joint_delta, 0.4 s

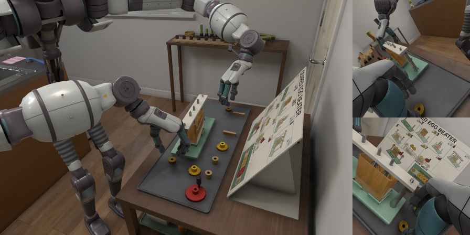R joints 88 37 -89 117 37 -64 58, 629 37 68, 3 2 -100, 86 51 3, 38, tips 21 29 153, 34 87 155, 9 87 154. L joints 99 74 -99 91 128 -63 -88, 600 439 68, 0 -4 -100, -2 100 -4, 38, tips 21 -29 153, 33 -87 155, 9 -87 154. Torso joints 503. Base. Camera 1102 -402 605, -59 60 -54, 74 67 -6

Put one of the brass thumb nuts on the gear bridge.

R477496495484475515500501t500499500i500500500m501500500 L500500500500500500499501t500500500i500500500m500500500 B500500500
